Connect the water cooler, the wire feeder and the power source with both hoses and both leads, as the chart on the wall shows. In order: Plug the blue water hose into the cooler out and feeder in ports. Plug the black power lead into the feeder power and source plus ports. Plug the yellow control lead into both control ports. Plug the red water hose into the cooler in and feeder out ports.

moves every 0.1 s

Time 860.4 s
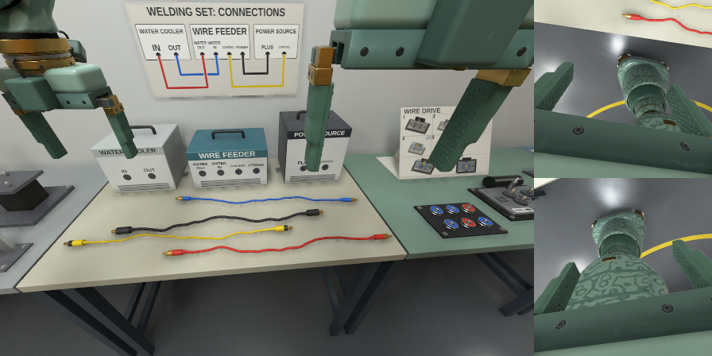C536 R527525290500600501600500501110e595496279 L431543322500600499600500501110e388505267

hold
L500499499 B501500501
B503500502
L500500500 B507501504
R500499500 B510501507
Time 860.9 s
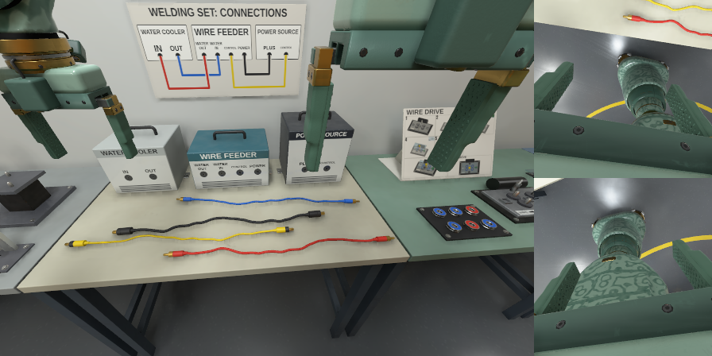C536 R527525290499600501600501501110e595496279 L431543322500600500600500501110e388505267

B513501509
B516502511
B519502513
B522502514
B524502516
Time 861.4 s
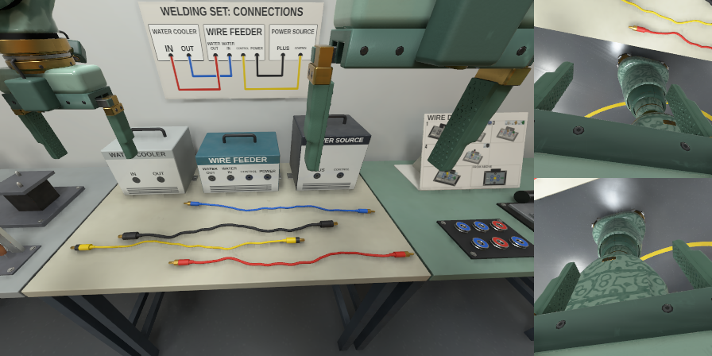C536 R527525290500600501600500501110e596496278 L431543322500600499600500501110e388505266

B524502517
R500500499 B525503517
B526503517
B527503518
B526503518
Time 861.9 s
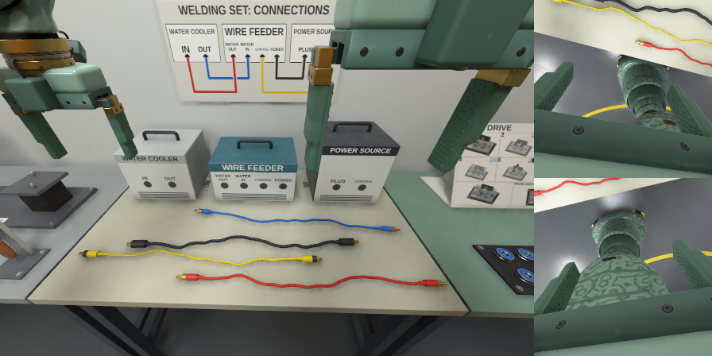C536 R527525290500600500600500501110e596496277 L431543322500600499600500501110e388505266

B525502516
B524502516
B522502515
B520502513
B517502511
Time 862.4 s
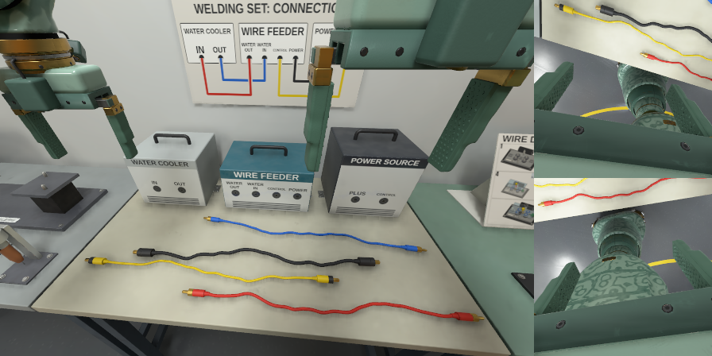C536 R527525290500600500600500501110e596496278 L431543322500600499600500501110e388505266

B514501510
B511501508
B508501505
B505500503
hold
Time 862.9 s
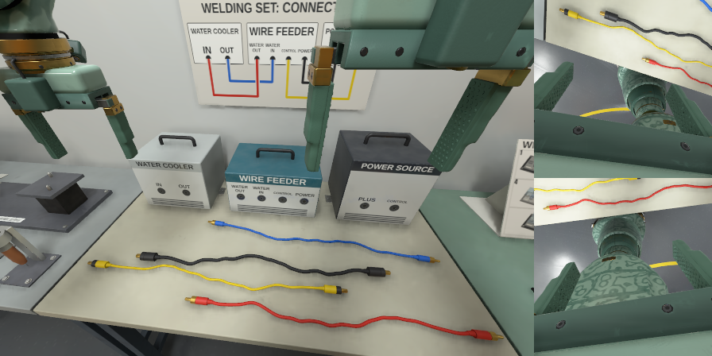C536 R527525290500600500600500501110e595496279 L431543322500600499600500501110e388505267

hold
hold
hold
hold
hold
hold
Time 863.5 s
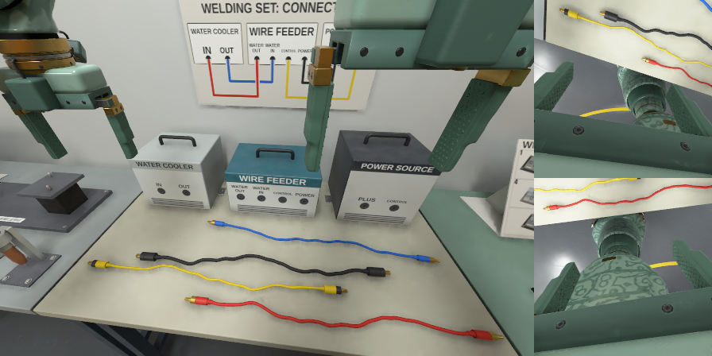C536 R527525290500600500600500501110e595496279 L431543322500600499600500501110e388505267

R504504501501502500500 L502503501501498500500
R509510505501505500492 L504508504501496500492
R518518509502510500500 L508514508502493500500
R525524512503514500490 L511519511503490500487
R529529514503516499500 L513523513504487500500
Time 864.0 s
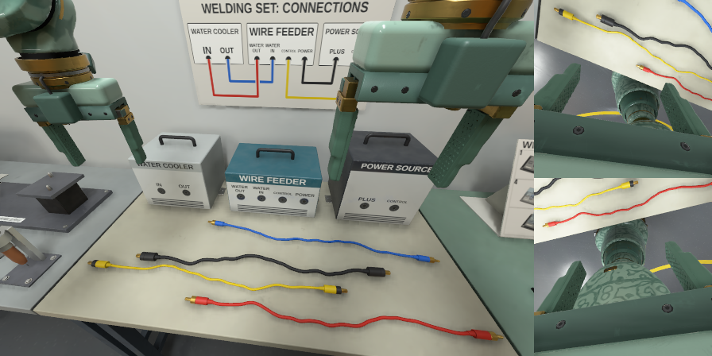C536 R534533294500600504599501487095e602501279 L434549326500600502599500511095e388507270

R530530515504517499493 L513525513504486501493
R531531515504518498500 L512525514504487501500
R531531515504518498493 L513525514504487501493
R531531515503517498500 L513525514505486501500
R531531515503517498493 L513525514505486501493
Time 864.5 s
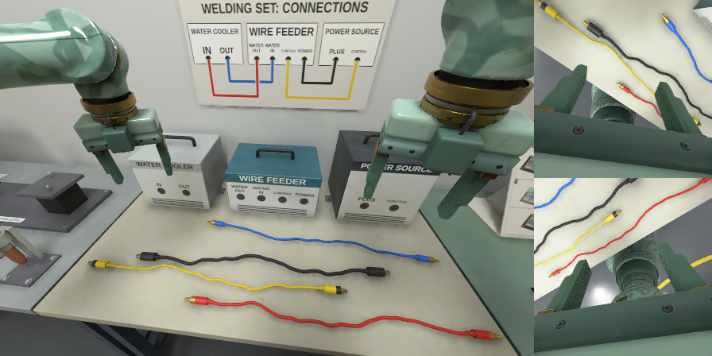C536 R550550303504599509590500456081e616513275 L441563333496600509593500536081e393510276

R532531515504518498500 L512525514504487501500
R531530515504518498493 L512525513504487501493
R531530515503517497500 L512525513504487501500
R531530515503517497493 L512525514504487502493
R532531515503518497500 L512525514504486502500
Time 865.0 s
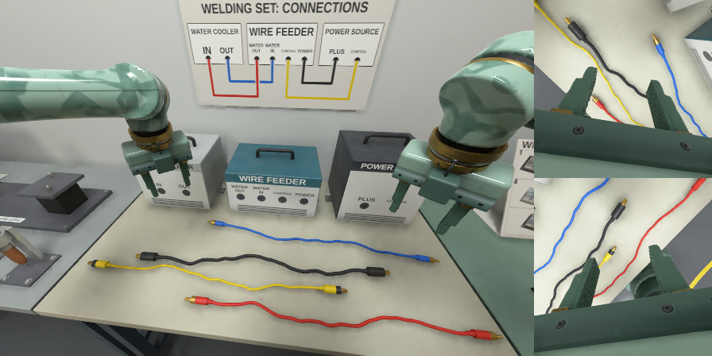C536 R568567312512599512570500429060e625523270 L448577341491599514582500558060e400513284

R532531515503518497493 L513525513504486502493
R532530515503517496500 L512525513503486502500
R531530515502517496493 L512525513503487503493
R531530515502518496500 L512525514503487503500
R532531514502518496494 L512525513503487503493
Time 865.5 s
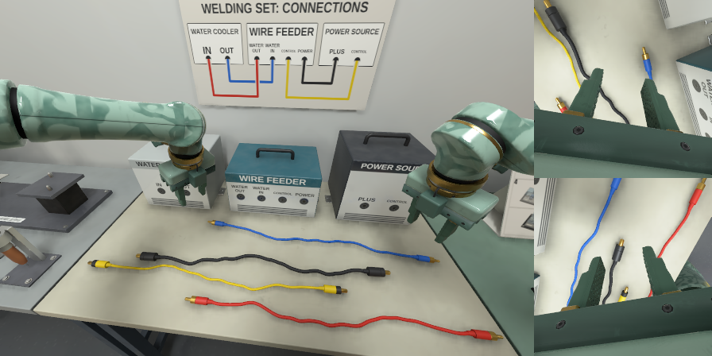C536 R585584320522597510543500410046e629531267 L455591348482597515564500577046e413517293

R532531515502517496500 L512524513503487503500
R531530515501517496493 L512524512503486503494
R530530514501517496500 L511525512503486503500
R529530513501517496500 L510525511503487503500
R525530511501518496500 L509525510502487503500
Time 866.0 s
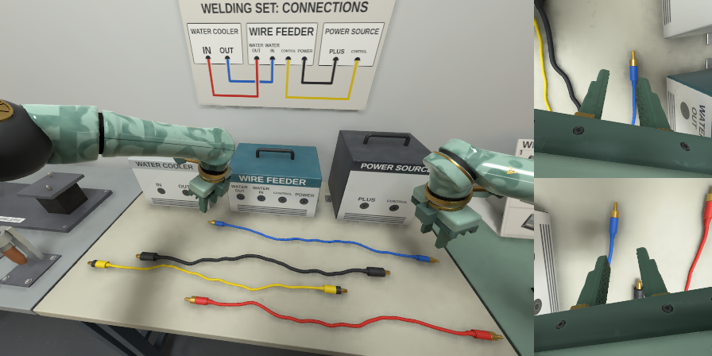C536 R602601328531595503512499401033e629538268 L461605355472595513543500590033e428525300

R520530509501518496500 L507524508502487503500
R516529507501517496500 L505523505502488503500
R512526505501515496500 L504521504502489503497
R508519503500511497500 L503516503501491503497
R505511502500507498500 L502510501501494502500
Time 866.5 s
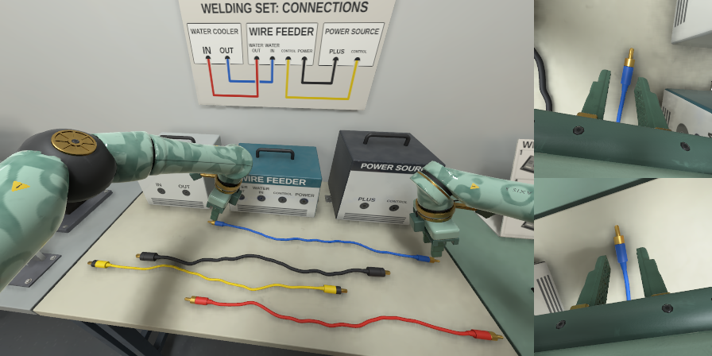C536 R610616331537593493482500402033e625545273 L464616358464593508522500598030e440535303

R502505501
hold
hold
L500500500
hold
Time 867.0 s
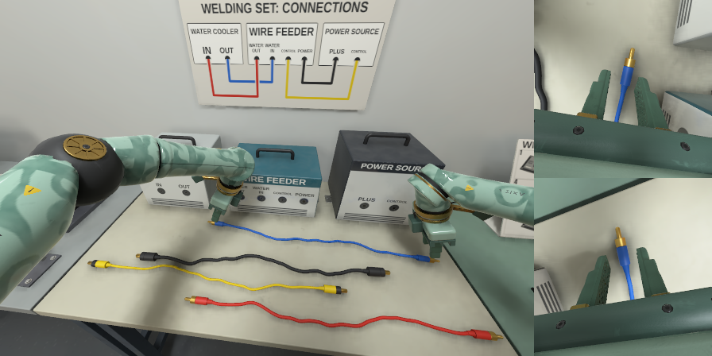C536 R611617332537593492480500402033e624546274 L464618358463593508520499598030e441536303

hold
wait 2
R501506500 L498507502
R502514500 L497516505
R502521501 L497524506499500500500
R502523501 L498526505
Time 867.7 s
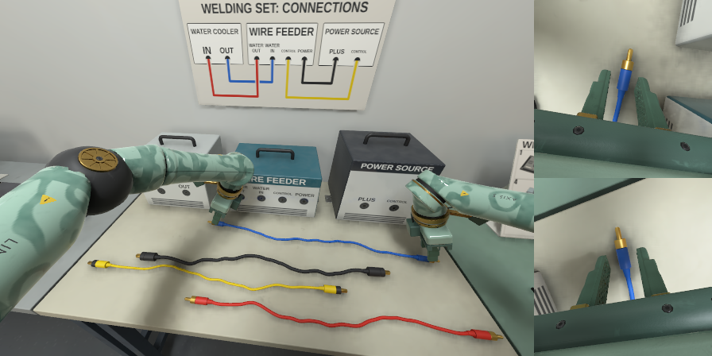C536 R612623332537593492480500402033e624548275 L463624360463593507520500598030e443542303

R502519500 L499521502
R500513499 L499513500e501514500
R500507499 L499507500e499509499
R500504500 L499504500
hold
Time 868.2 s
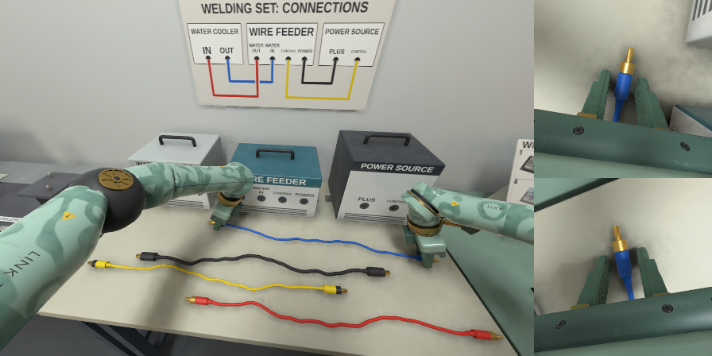C536 R612629332537593492480500402033e623552275 L463631361464593507520500598030e445549303

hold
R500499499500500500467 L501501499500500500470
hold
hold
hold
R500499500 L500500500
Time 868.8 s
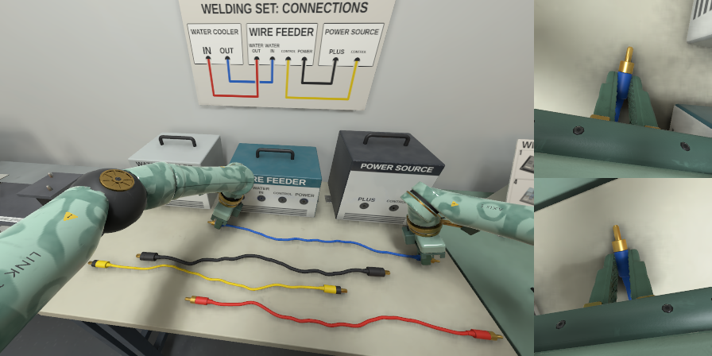C536 R612630332537593492480500402014e623552276 L463631361463593507520500598014e445550303

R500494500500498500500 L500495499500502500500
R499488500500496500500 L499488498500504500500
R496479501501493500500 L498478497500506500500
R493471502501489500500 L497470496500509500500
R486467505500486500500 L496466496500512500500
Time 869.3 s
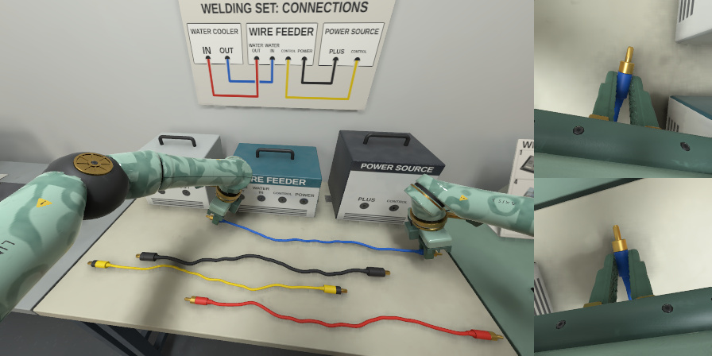C536 R611621333538593497491501400014e624548274 L462623360464593511529500596016e439542303

R478467507500484500500 L494465496500514500500
R472467508500482500500 L493466496500516500500
R469467508501481501500 L492467496499516500500
R466471509501482501500 L491471496499516500500
R463476510501482500500 L490476497500516500500
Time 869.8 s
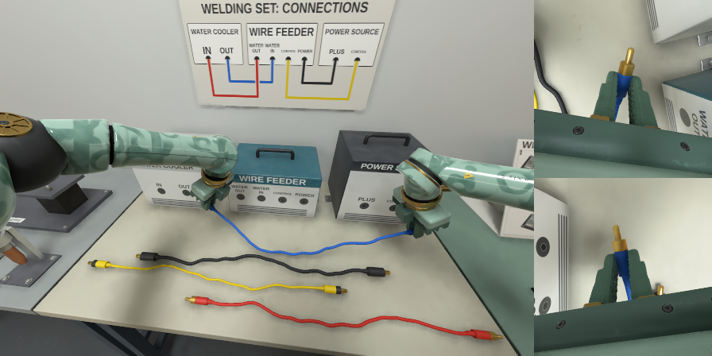C536 R596604337536593511523502403014e622539276 L458606358469593521556500583014e426528300

R456483512500481500500 L489483499500516500500
R451489513500481501500 L487488501499515500500
R448492513501482501500 L486492502499515500500
R447493513501482501500 L487494501500516500500
R446494513501482501500 L487494501500516500500
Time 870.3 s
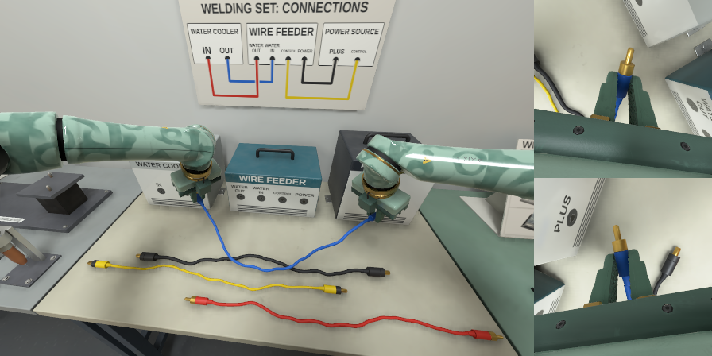C536 R570598344530593523555503417014e610535287 L452599359477593529578500563014e413526296

R446494513501482501500 L487494501500515500500
R446495513501482501500e470503519 L487496501500515500500
R446497512501482501500 L487497502500515501500
R446501511501483501500 L487501503500515500500
R446504511501483502500 L487504504500515500500
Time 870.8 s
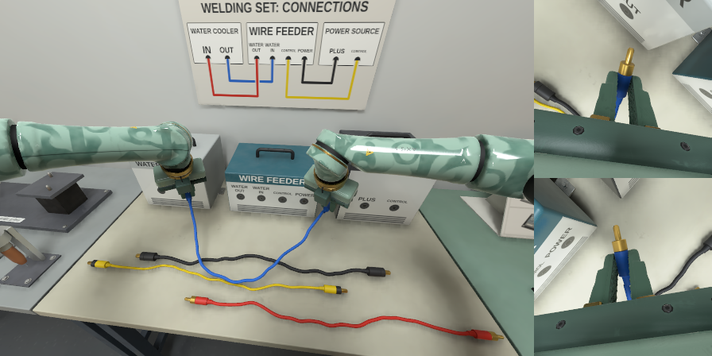C536 R540596350520592532579504439014e593536298 L445598360486593534592500538014e402529291

R446508510500483502500 L487508504500515500500e486509493
R446509510500483501500 L487509504500514500500e487509493
R447510510501483501500 L487510504500514500500e488511494
R447510509501484502500 L487510505500514500500e489511494
R450512509501485502500 L489511505500514500500
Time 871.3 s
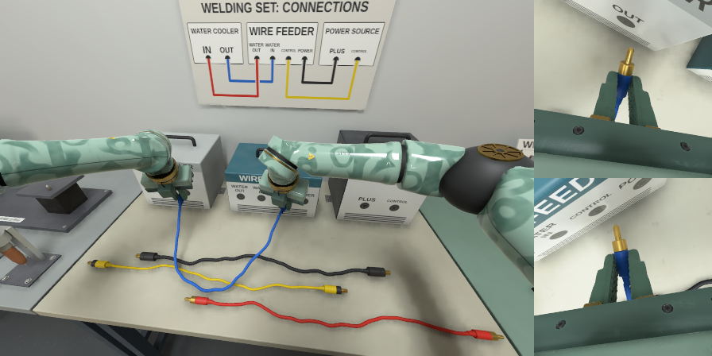C536 R514601355509593536593505464014e572541303 L439602362495593537599500514014e396534288

R455515510501485501500 L490514505500513500500
R466520511501486501500 L492519506500511500500
R476522511501489501500 L495521506500509500500
R485518509500492501500 L497518505501507500500
R492512506500495501500 L499512503501504500500
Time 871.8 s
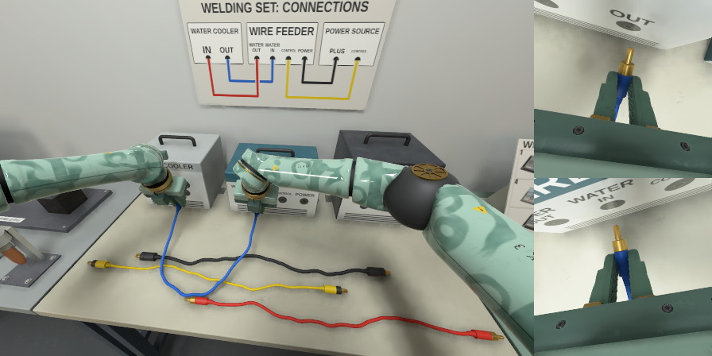C536 R493611361498593538599506488014e556549303 L434613366503593537600500492014e394541287

R497506503 L499505500500502500500
hold
hold
R501499499
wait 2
L501499499
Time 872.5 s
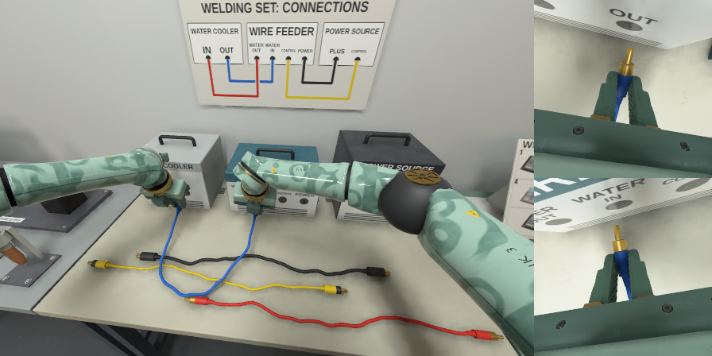C536 R493613362497593538599507490014e556550303 L434614366504593537600500490014e394542287

R501498499
hold
hold
R500500500
hold
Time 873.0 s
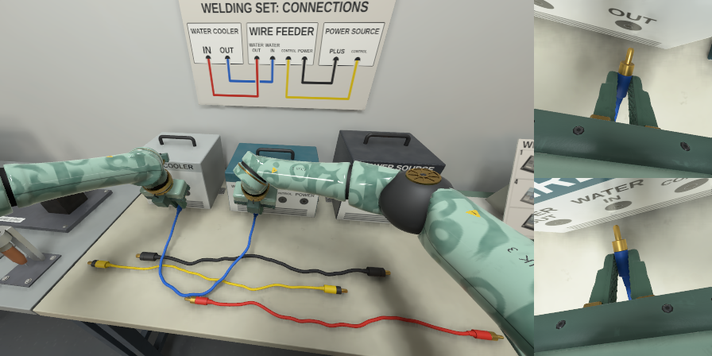C536 R493613362497593538599507490014e556550303 L434614366504593537600500490014e394542287

R502499501 L499500503498500500500
R505498504501499500500 L497502508495500501500
R507498507 L497503510494501501500
R506499508 L498502509496501500500
R503499507 L499500508498500500500
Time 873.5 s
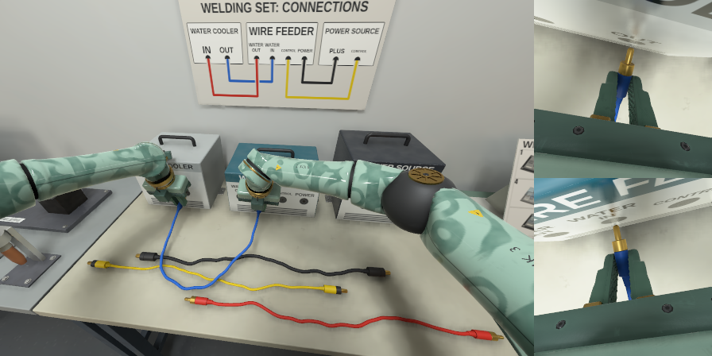C536 R495612365497592538599507491014e557550303 L433615370504595530599499489014e399544290

R501499507 L500499507
R501499506 L501499506
R500499504 L501497504
R500499503 L501495502501500500500
R501499504 L501492503
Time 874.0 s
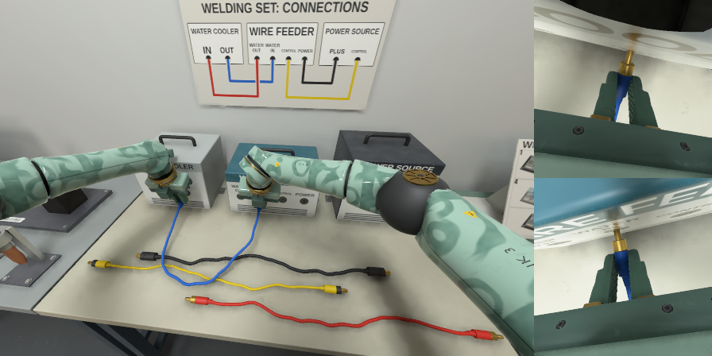C536 R495612367497592538599507491014e555550303 L433615373503596529599500490014e402545293

R501499505 L501491505
R501499506 L501491508
R501499508 L502493511
R501499512 L502493514
R501500514 L502494516
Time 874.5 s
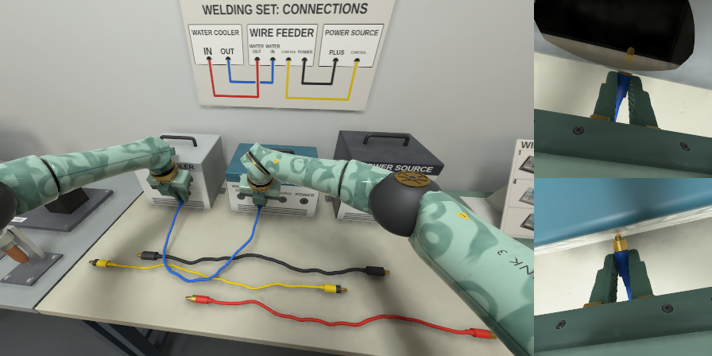C536 R496612370497593536599507490014e552551304 L433614375503596527599500489014e405545295

R501500514 L502495516
R501500511 L502496513
R501500506 L501496509
R500500501 L501497506
R500499498 L501497503
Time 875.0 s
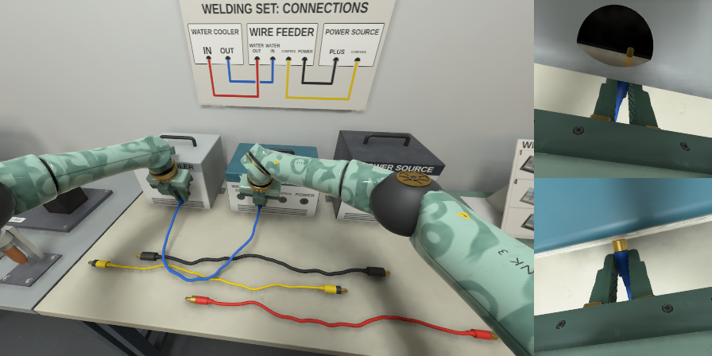C536 R496612370497592538599507491014e553551303 L433614374503596527599500489014e405545294

R500499498 L501496503
R500499498 L501496503
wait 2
R500499499 L501497501502500500500
R500499500 L501498500501500500509
L501498499
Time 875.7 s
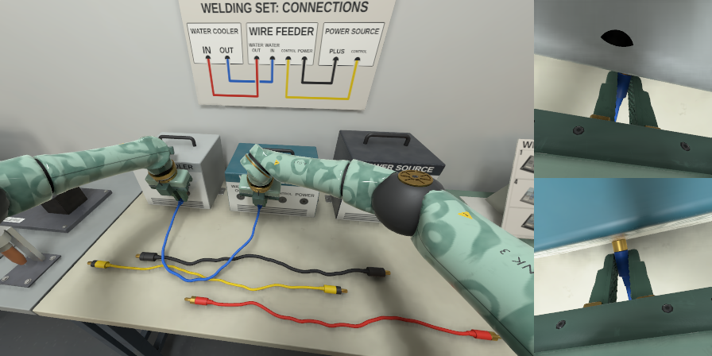C536 R496612370497592538599507491014e553550303 L433614374503596528599500490015e404545293

L501498499502500500500
L501498499503500499500
L501498499504500499500
L501497499505500499500e493495496
L501497499504501499500
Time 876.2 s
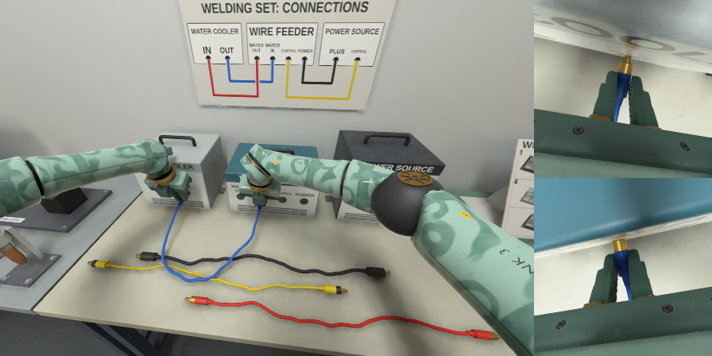C536 R496612370497592538599507491014e553550303 L433614374504594534599500490015e401544292

hold
L501498499501500500500
hold
L500498499500500500490
hold
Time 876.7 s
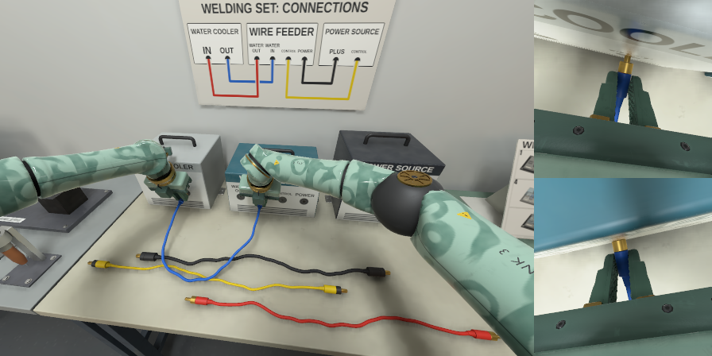C536 R496612370497592538599507491014e553550303 L433613374504593535599500490014e400543291

hold
hold
L501498502499501500500
L501498504
R500499500 L501498508
L502499512
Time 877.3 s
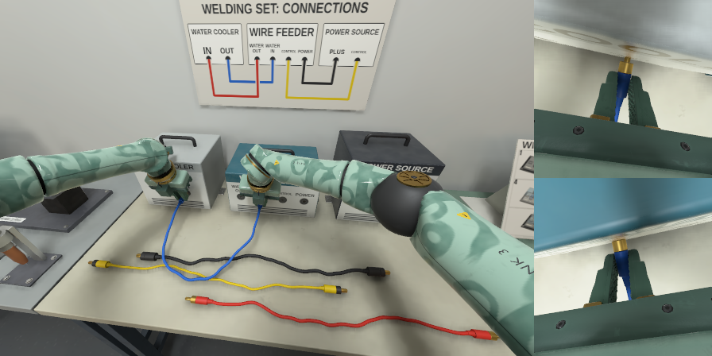C536 R496612370497592539599507491014e553551303 L433613375504594533599500489014e402544293

L502499512501500500500
L501499509
L501499505
L500499501
L500499499
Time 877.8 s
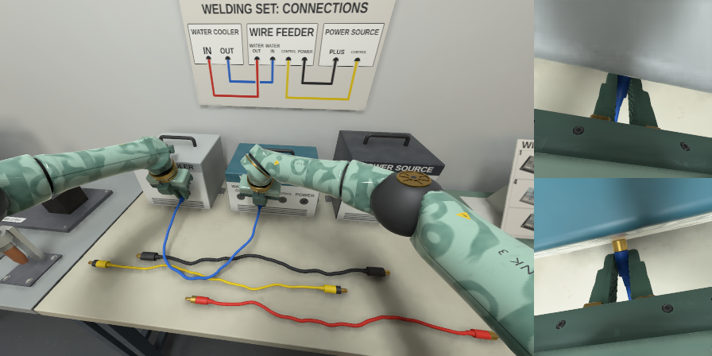C536 R496612370497592539599507491014e553551303 L433613376504595532599500489014e403544293

L501499497
L501499497
hold
L501498497
hold
R501499500500499500516 L501498497500500500516
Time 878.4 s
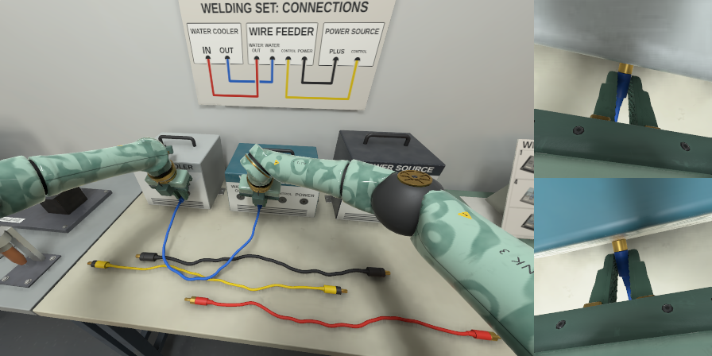C536 R496612370497592538599507491014e553550303 L433613375504594534599500489014e402544292

hold
hold
hold
R500499499 L500499499
R500494497 L500495497
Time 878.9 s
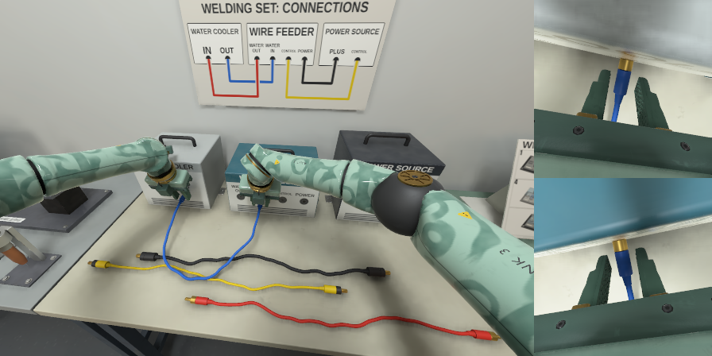C536 R496612370497592538599507492030e553550303 L433613375504594534599500489030e401544292

R501488493501501500500e509496501 L499488493
R504481487501502500500 L498480489500499500500
R508477483500504500500 L498476485500496500500
R516480482499509500500 L498479483500492500500
R523486482499513499500 L496486483500487500500
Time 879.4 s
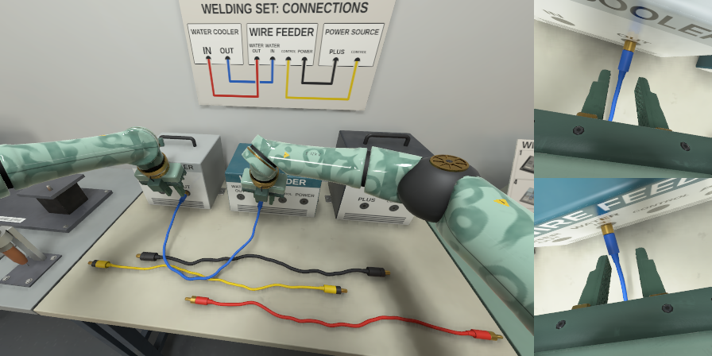C536 R500603362500592539598507482030e562545304 L432603368501594534600500498030e396538288

R529491482499516499500 L496491484500484500500
R531494482499518499503 L496493484500483500503
R532495482499519499500 L496494484500482500500e496488495
R533496481499519498500 L496495483500482500500e498486496
R534497481499519498500 L496497483500482500500
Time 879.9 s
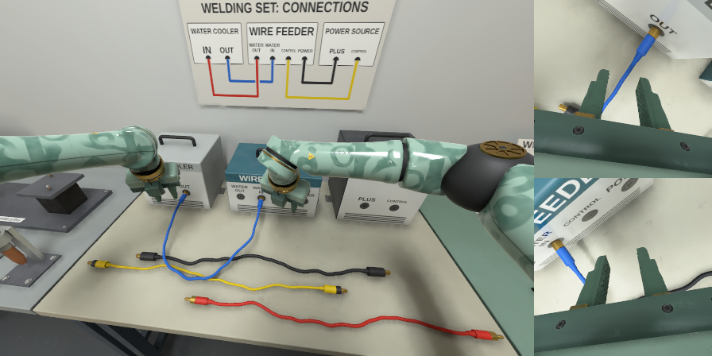C536 R515600354513592536589506454033e574539303 L430600360491594533596500527033e393531285

R535498481499519499500 L496498483501482500500
R535500480499519499500 L495501482500482500500
R536501479499519499500 L495502481500482500503
R536502478498519499500e524501493 L495503481500483500500
R536502478498519499503 L496502481500483500500
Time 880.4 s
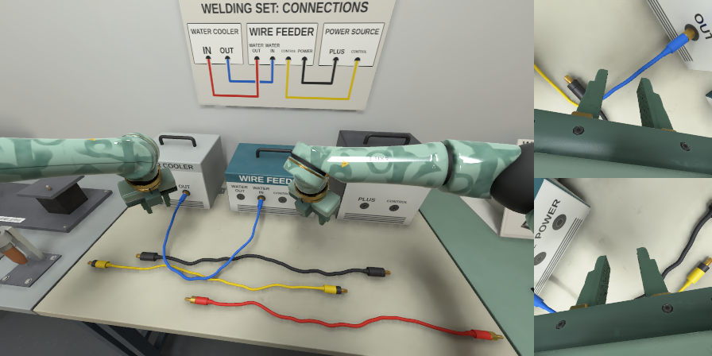C536 R536600343526593528565504425033e587537300 L427601350479593529580500560036e391528283

R536502478499519499500 L496502481500482500500
R536502479499519499500 L496503480500482501500
R536502478498519499500 L496502480501482501500
R536502478498519499504 L496503480500482500503
R535502478499519499500 L495503481500482500500
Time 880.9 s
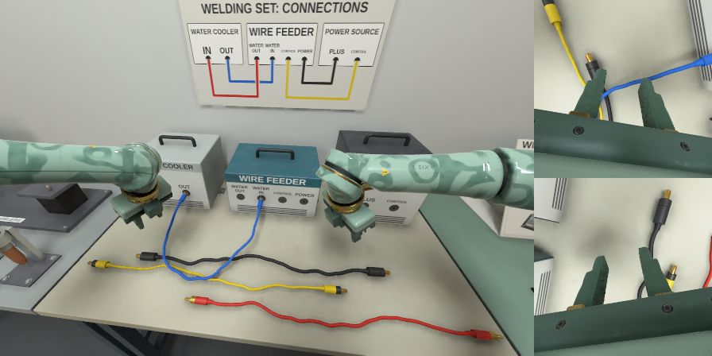C536 R553601333533593517539503408037e600537294 L425602340471593522558500581039e391524282

R534503479499519499500 L496504482500482500500
R530509481498518499500 L497510483500482500500
R526516483498518499500 L497517485500482501500
R520524486499518499500 L497525487500483501500
R515528489499516500500e507522495 L498528491500485500500
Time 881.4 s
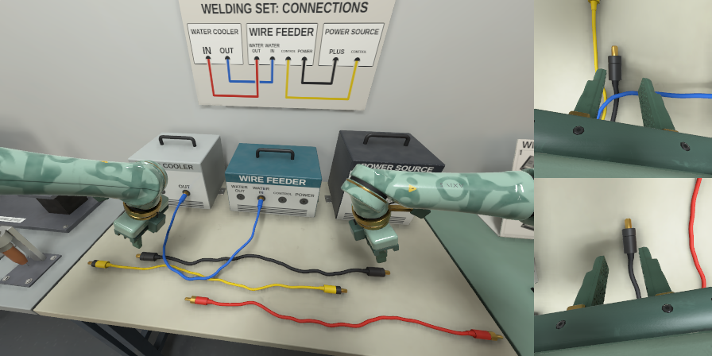C536 R569610323538593502503501400037e610541288 L423612331464593510526500597039e394525284

R510523493499512500500e505519496 L499523494500489500500
R506514495500508500500 L499515495500493500500
R502506497500504500500 L500506497500497500500
hold
R500500500
hold
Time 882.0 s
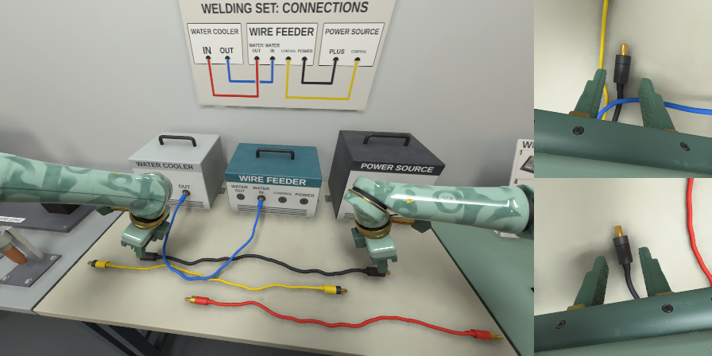C536 R571616321537593497493500400037e612547287 L423617330463593506517500599039e396528286

R501500500 L499501500500500500492
R501507500 L497507500
R503516500500499500500 L495515500
R503524500 L495523499e495521500
R504527500 L495526499e495524500
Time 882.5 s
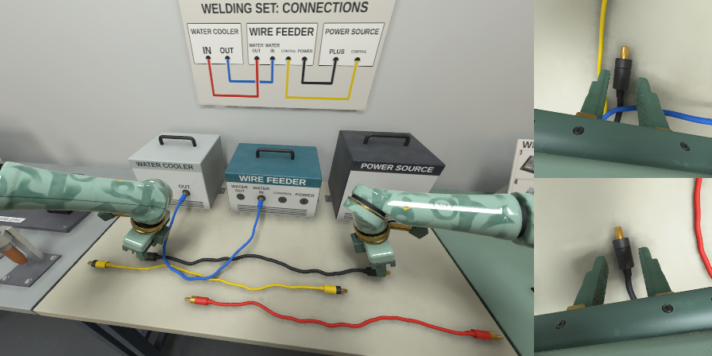C536 R572621322537593497494500400037e612551286 L421622330463593506517500599031e395533287

R502522499 L496521499
R500514499 L499514499
R500507500 L500507499
R500504499 L500504500e498507499
hold
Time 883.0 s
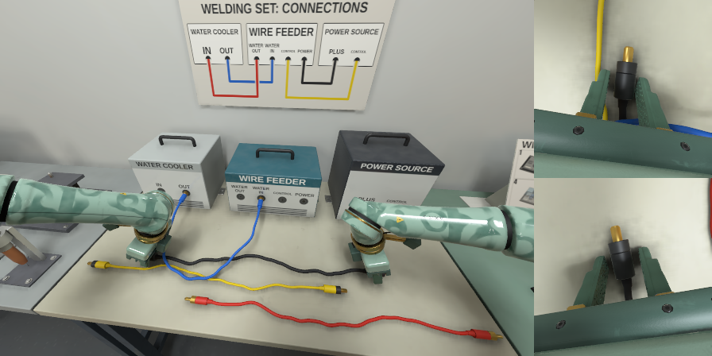C536 R573630322537593498494500400037e611555287 L420630330463593506517500599031e394539288

hold
R500499501500500500463 L500503499501501499468
hold
hold
hold
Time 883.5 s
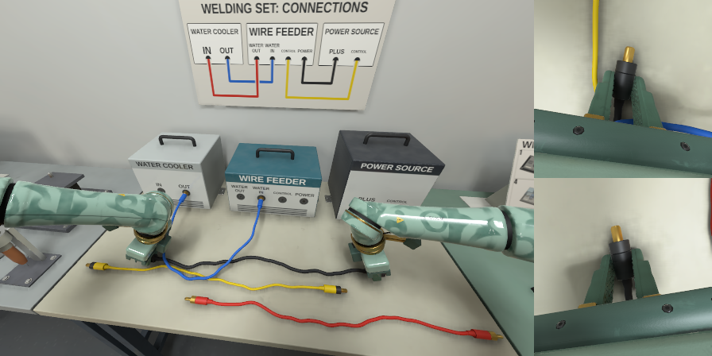C536 R573630322537593498494500400022e611555286 L420630330463593507518500598021e394539287

hold
R499494500500498500500 L500497500500501500500
R499487499500496500500 L500490499500503500500
R500477494500493500500 L499478495501507500500
R499470487500490500500 L499470488502510499500
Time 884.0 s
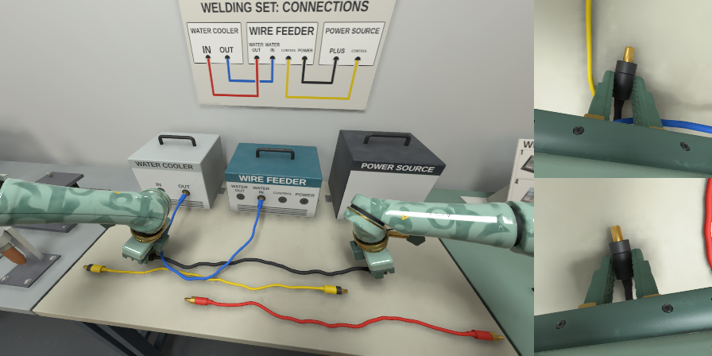C536 R573624321537593500500500400022e612551285 L420626329464593509523499597021e392536284

R497467476500488500500 L498467475503512499500
R496468466500487500500 L498468466503512499500e469493466
R497470463500487500500 L500470462503513499500e469499463
R497473466499486500500 L505473466503514499500
R498478479499484499500 L519478479502515499500
